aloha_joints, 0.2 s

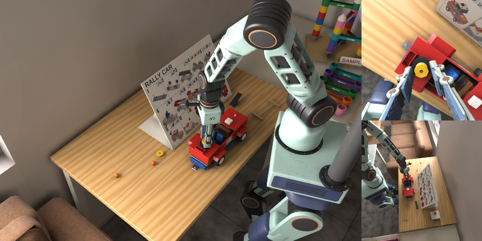R joints -40 30 -49 141 52 28 -80, 332 -21 124, 0 0 -100, 45 -89 0, 34. Torso joints 407. Base. Camera 192 845 1138, 18 -66 -73, -96 -28 1
[-0.703, 0.522, -0.849, 2.457, 0.909, 0.497, -1.389, 0.25, 0.407, 0.000, 0.000, 0.000]

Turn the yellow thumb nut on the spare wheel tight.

[-0.607, 0.476, -0.737, 2.456, 0.798, 0.445, -1.785, 0.25, 0.407, 0.000, 0.000, 0.000]
